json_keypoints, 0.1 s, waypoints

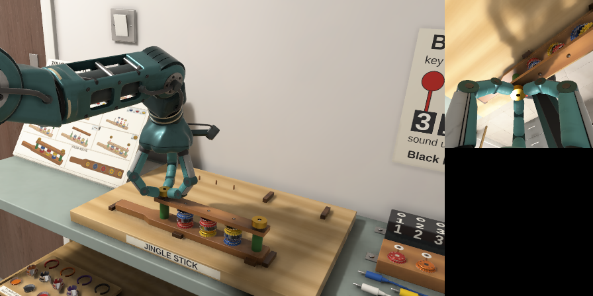R 534 -52 88, -9 -3 -100, -90 -42 9, 20, tips 0 -19 136, 15 9 135, -16 9 136. Base. Camera 17 -461 414, 82 46 -33, 50 -86 5
{"arm": {"points": [544.3, -48.1, 207.1, 551.9, -43.6, 85.8, 516.2, -60.2, 89.4], "thumb": [0.0, -18.7, 135.6], "index": [14.7, 8.5, 135.5], "middle": [-16.0, 9.2, 136.3]}, "base": [0.0, 0.0, 0.000]}

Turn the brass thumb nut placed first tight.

{"arm": {"points": [545.9, -48.8, 208.1, 547.8, -48.6, 87.4, 523.4, -52.0, 89.6], "thumb": [0.0, -10.7, 131.6], "index": [4.7, 1.5, 128.4], "middle": [-5.1, 1.3, 128.3]}, "base": [-0.3, 0.0, 0.000]}
